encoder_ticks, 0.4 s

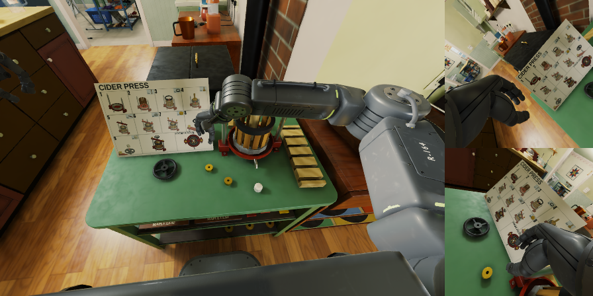R joints 88 33 -88 113 67 -64 54, 477 12 161, -11 8 -99, 83 56 -4, 38, tips 13 16 105, 18 66 106, 3 66 105, -11 66 103, -23 67 92. L joints 121 80 -91 101 95 -81 11, 480 399 341, 0 0 -100, -98 20 0, 20, tips 12 -23 105, 20 -55 106, 5 -56 105, -8 -33 56, -18 -33 50. Torso joints 616. Base. Head -6 52. Camera 128 -6 540, 62 -6 -78, -10 -99 0
3053,2420,1051,3337,2810,1322,2661,38,13,16,105,18,66,106,3,66,105,-11,66,103,-23,67,92,3422,2960,1016,3199,3123,1124,2172,20,12,-23,105,20,-55,106,5,-56,105,-8,-33,56,-18,-33,50,616,0,0,2048,1982,2634

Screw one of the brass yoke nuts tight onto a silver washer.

2986,2433,998,3376,2707,1382,2606,38,13,14,105,18,65,105,3,65,105,-11,65,103,-23,68,92,3421,2959,1016,3198,3123,1125,2172,20,13,-23,105,20,-54,106,5,-56,105,-9,-33,56,-17,-33,50,616,0,0,2048,1982,2635
